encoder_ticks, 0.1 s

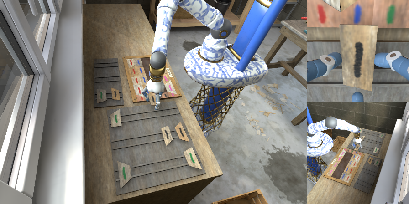R joints 11 55 50 106 -54 44 -84, 471 213 51, 0 7 -100, -87 50 4, 61, tips 0 -32 147, 27 16 146, -45 26 147. Torso joints 577. Base. Camera 703 814 781, -23 -61 -76, -96 25 10
2178,2672,2612,3253,1429,2552,1097,61,0,-32,147,27,16,146,-45,26,147,577,0,0,2048

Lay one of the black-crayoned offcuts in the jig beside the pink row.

2288,2636,2617,3345,1428,2509,1044,59,0,-30,146,26,14,145,-46,26,147,577,0,0,2048
